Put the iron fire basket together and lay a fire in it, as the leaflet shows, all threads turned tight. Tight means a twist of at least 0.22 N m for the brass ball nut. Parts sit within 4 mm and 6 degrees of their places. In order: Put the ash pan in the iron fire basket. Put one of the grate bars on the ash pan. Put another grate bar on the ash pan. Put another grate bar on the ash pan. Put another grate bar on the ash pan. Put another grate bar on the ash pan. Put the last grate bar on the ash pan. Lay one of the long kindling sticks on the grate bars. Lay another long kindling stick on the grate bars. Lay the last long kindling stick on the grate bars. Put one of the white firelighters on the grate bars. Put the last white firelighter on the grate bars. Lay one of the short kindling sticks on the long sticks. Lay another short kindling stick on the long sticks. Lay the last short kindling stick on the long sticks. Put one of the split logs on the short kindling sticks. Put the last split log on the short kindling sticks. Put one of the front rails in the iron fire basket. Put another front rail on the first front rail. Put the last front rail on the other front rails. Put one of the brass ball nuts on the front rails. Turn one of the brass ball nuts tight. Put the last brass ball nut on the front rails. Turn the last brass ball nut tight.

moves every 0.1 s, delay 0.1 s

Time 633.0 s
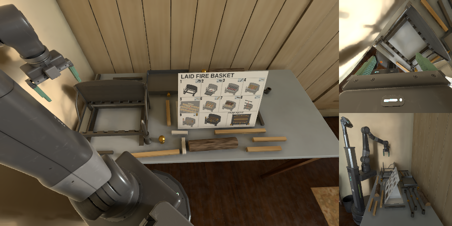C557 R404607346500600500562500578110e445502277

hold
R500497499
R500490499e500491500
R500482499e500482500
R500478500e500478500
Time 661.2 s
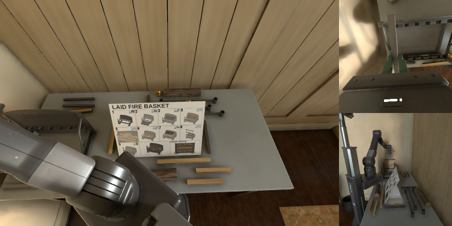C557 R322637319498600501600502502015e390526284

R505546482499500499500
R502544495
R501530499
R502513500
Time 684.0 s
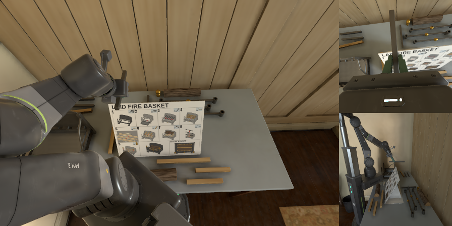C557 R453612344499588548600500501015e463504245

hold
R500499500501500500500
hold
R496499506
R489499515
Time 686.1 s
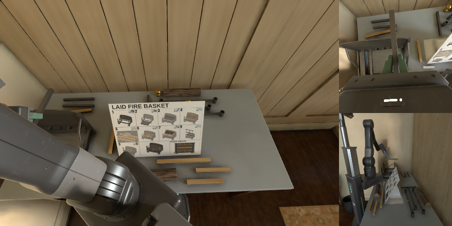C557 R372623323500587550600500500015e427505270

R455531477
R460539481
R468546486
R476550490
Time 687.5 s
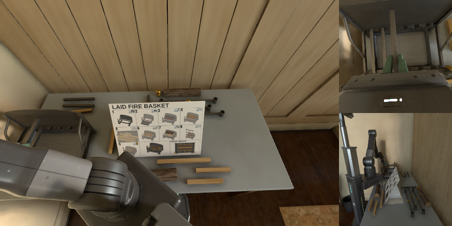C557 R347657312499587550600500501015e388525270

R504498500
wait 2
R501498500
hold
R501506501
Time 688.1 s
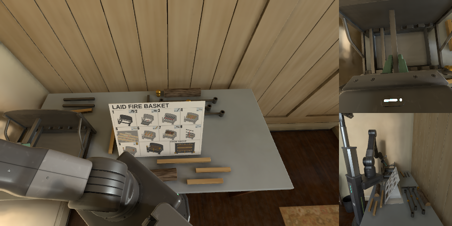C557 R348657312499587550600500501015e389525270

R500517503
R500529505
R499536506
R500536504
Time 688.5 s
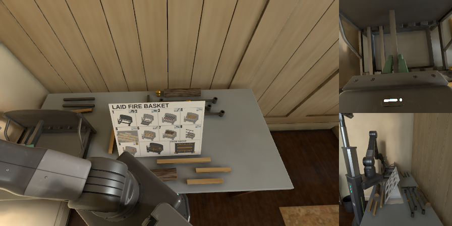C557 R347666313500587550600500501015e380533274

R500531502
R501522501500499500500
R502514501
R502507500
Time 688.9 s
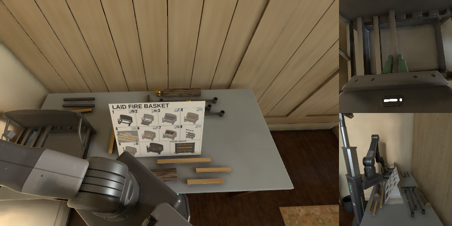C557 R347679314499587550600500501015e373542277

R501502499501500500500
hold
R501499500
R501500501500500500511
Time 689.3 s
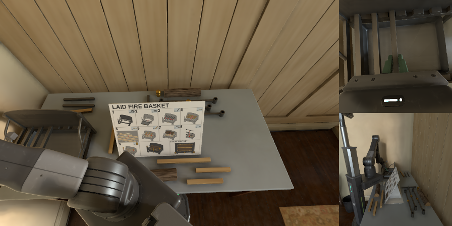C557 R347680314499587550600500501015e372542277

hold
hold
hold
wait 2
R501486500
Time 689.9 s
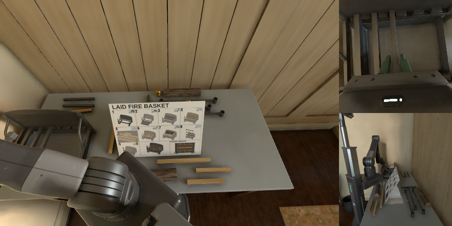C557 R347680314500587550600500501026e372543277

R501471500
R503457502499502500500
R506449506499504500500
R513447516497508500500
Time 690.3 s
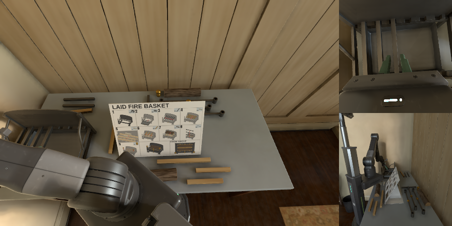C557 R348667315500587549600500500026e383530274

R520449526496514500500
R525453535494518501500
R528456538493521501505
R530457540493522501500
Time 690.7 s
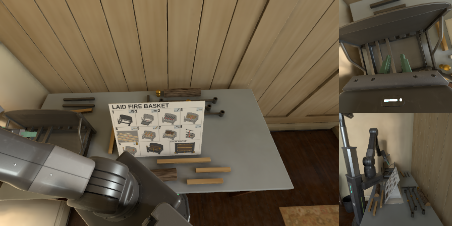C557 R356646327509591541598500479026e401518280

R529459542494523502500
R524469547494525503500
R518485552493527504500
R506510553493526505500
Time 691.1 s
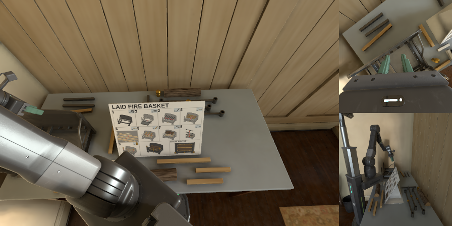C557 R366631346517595527584500446031e410515290

R496530551494524505500
R491541549496522505500
R490542549496522505500
R490542548497522506500
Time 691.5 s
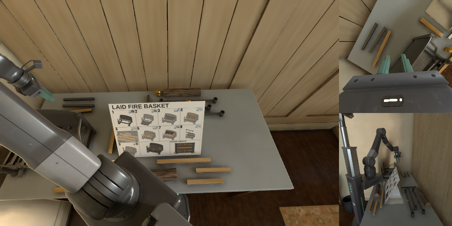C557 R365644367516598512560499420031e399529309

R490542548497522507500
R489541548498521507500
R489541548498521507500
R489540547499521507500
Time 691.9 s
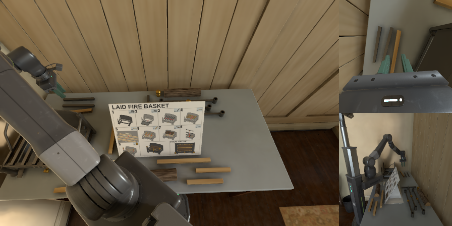C557 R360662388509600502532499405031e393548328

R489538544500520507500
R491529534500515506500
R494519523501510504500
R497508511501505502500
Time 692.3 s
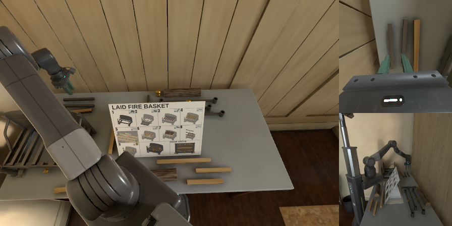C557 R356677405501600499506499400031e392565339

hold
hold
hold
hold
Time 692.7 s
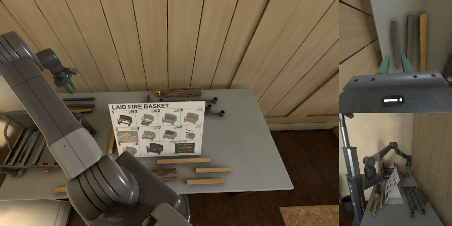C557 R355678407500600500503500400031e391566340

hold
R500499498
R499499498
R499499498
hold
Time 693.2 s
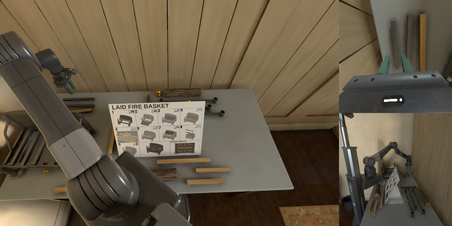C557 R355678407500600500503500400031e391566340

hold
R500509499
R500520499
R500529499
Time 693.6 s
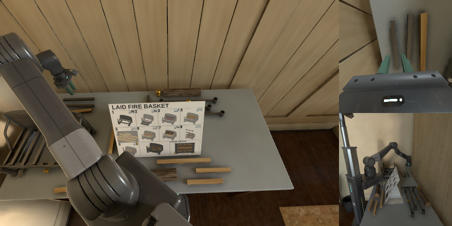C557 R355682407500600499503499400031e390569341

R499531499
R500530498
R500525498
R501519499
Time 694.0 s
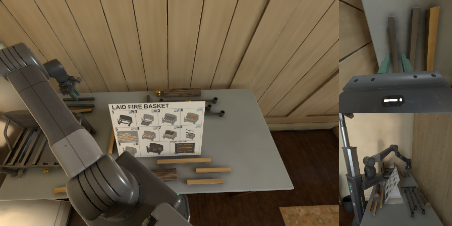C557 R354695406500600499503499400031e388578343

R500514500
R500508499
hold
R501499499
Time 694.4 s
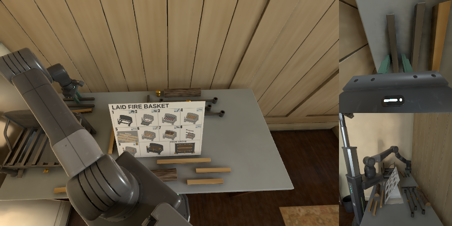C557 R354700406500600500503500400031e388581344

R501499499500500500469
hold
R500499499
hold
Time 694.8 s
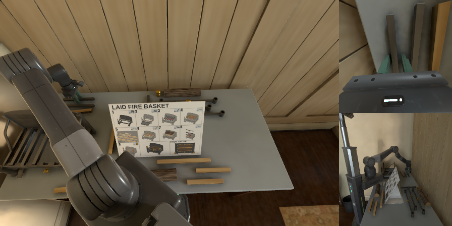C557 R354700406500600499503499400023e388581344

hold
hold
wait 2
R500486499
R500472498
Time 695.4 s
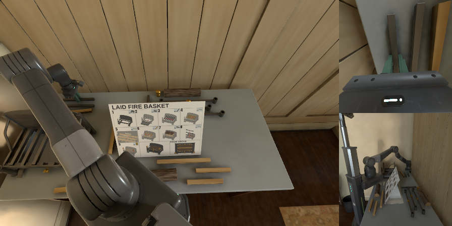C557 R355698406500600499503499400015e388580343

R497456493501495500500
R494448486501490500500
R491442479500485500500
R489443474499481500500
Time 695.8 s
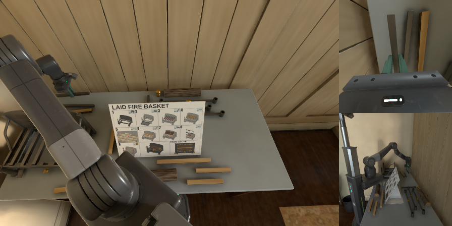C557 R352678401500600500517500401015e390563337

R487444472500479500500
R488444472500479500500
R488444471500479500500
R489445469499479500500
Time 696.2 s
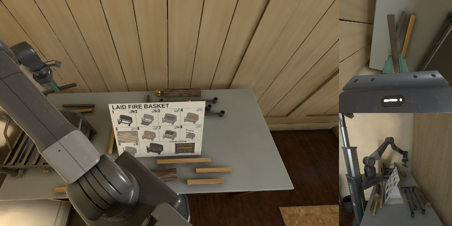C557 R347654389499600500546500411015e392546325

R492448464499478500500
R495453459500476500500
R500460453500475500500
R504466448500476500500
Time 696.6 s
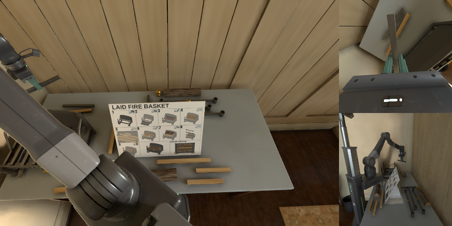C557 R345635372500600500574500433015e398531311

R509475444499476500500
R512484441499477499500
R515492440500478500500
R517498440500479500500
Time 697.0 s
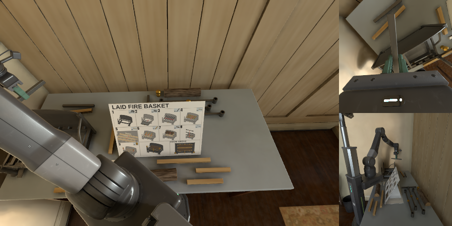C557 R349627348500600500593500462015e406518295

R519505441499480500500
R518513443499480499500
R516525449500482500500
R513536456500485500500
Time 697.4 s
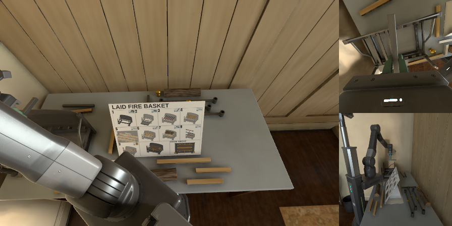C557 R356634324500600500600500491015e411513284

R510546469499490500500
R506550482499494500500
R503541493
R502527497
